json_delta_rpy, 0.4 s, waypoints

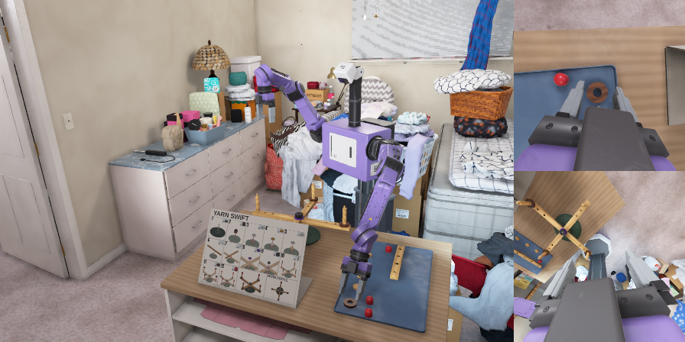R 497 -132 1338, 0 0 -100, 0 -100 0, 94. L 646 609 850, 45 15 -88, 32 -95 0, 55. Base. Camera 1498 1486 1770, -47 -81 -34, -85 52 -6

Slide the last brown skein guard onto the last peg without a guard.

{"right": {"position": {"x": 0.1, "y": 0.5, "z": 0.0}}, "left": {"position": {"x": -2.0, "y": 0.2, "z": -27.9}, "rotation": {"roll": 0.1, "pitch": -0.5, "yaw": 0.5}}}
